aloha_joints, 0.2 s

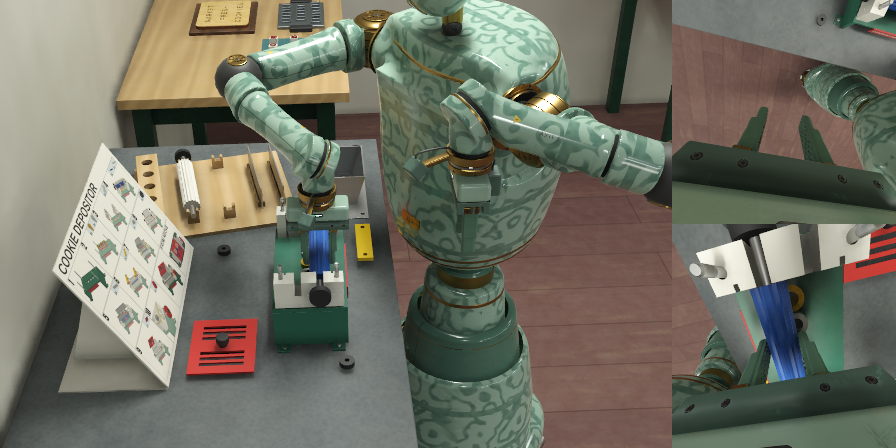R joints 96 9 -99 104 -124 99 6, 383 24 123, 1 0 -100, 86 -51 1, 37. L joints 169 78 -134 130 163 -129 65, 312 348 327, -1 1 -100, -52 -85 0, 42. Torso joints 327. Base. Camera 1082 1223 1125, -44 -71 -56, -84 54 -2
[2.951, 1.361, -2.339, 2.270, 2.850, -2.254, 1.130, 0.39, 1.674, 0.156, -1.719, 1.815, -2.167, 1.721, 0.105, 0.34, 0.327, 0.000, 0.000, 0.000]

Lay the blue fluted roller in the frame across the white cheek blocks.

[2.951, 1.361, -2.339, 2.270, 2.850, -2.254, 1.130, 0.39, 1.673, 0.157, -1.720, 1.816, -2.167, 1.720, 0.106, 0.43, 0.327, 0.000, 0.000, 0.000]
